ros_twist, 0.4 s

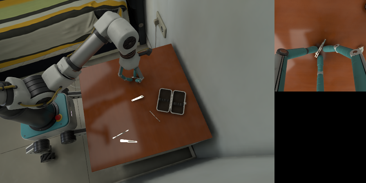R 587 -72 12, 0 0 -100, -51 -86 0, 16, tips 0 -14 200, 13 7 199, -13 8 199. Base. Camera 557 -441 702, 3 40 -92, 95 -30 -10

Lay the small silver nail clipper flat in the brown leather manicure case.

twist: {linear: {x: 0.001, y: 0.001, z: -0.002}, angular: {x: 0.00, y: 0.00, z: 0.00}}
gripper: {position: 0.000}
thumb: {thumb_x: 0.000, thumb_y: 0.008, thumb_z: -0.001}
index: {index_x: -0.012, index_y: -0.006, index_z: 0.000}
middle: {middle_x: 0.005, middle_y: -0.006, middle_z: 0.000}
cmd_vel: {linear: {x: 0.000, y: 0.000}, angular: {z: 0.000}}
